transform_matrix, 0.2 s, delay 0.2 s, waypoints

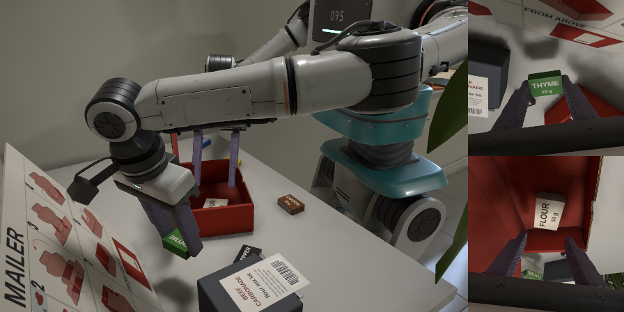R 453 49 895, 23 47 -85, -90 43 0, 66. L 557 217 893, -24 -17 -96, 59 -81 0, 54. Base. Camera 604 661 1256, -28 -86 -43, -95 32 -2
right matrix: -0.365 -0.903 0.227 0.453 -0.773 0.430 0.467 0.049 -0.519 -0.005 -0.855 0.895; gripper: 0.066
left matrix: 0.773 0.589 -0.236 0.557 0.563 -0.808 -0.172 0.217 -0.292 0.000 -0.956 0.893; gripper: 0.054
base: 0.000 0.000 0.000

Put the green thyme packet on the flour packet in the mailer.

right matrix: -0.197 -0.964 0.176 0.433 -0.879 0.254 0.404 0.041 -0.434 -0.075 -0.898 0.903; gripper: 0.062
left matrix: 0.774 0.585 -0.243 0.552 0.559 -0.811 -0.173 0.222 -0.298 -0.002 -0.955 0.899; gripper: 0.053
